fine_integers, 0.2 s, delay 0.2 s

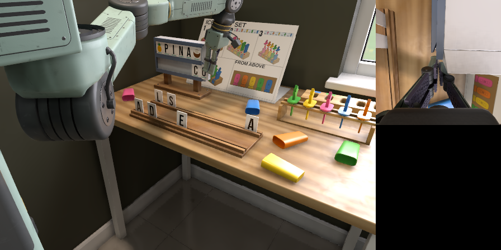R 820 305 127, -7 25 -97, 97 25 0, 2. Camera 123 -398 426, 56 68 -48, 76 -65 -2
81991,30494,12720,-17942,-23086,-2332,189

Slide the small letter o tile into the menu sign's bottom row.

81805,31490,12713,-17937,-23087,-2336,1
